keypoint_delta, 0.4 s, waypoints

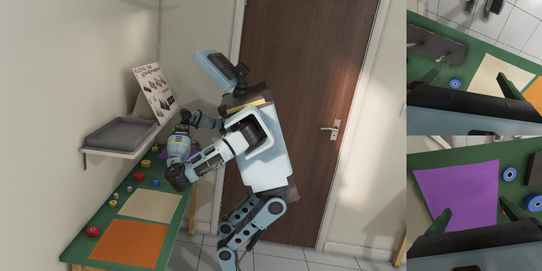R -70 708 1846, 2 100 0, 0 0 -100, 110. L -60 670 1380, 2 100 0, 1 0 -100, 110. Base. Camera 804, 3 33 95, 100 -9 0

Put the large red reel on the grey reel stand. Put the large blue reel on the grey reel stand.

R499546500496500500497501500 L499547500497501501497501501 B500500500
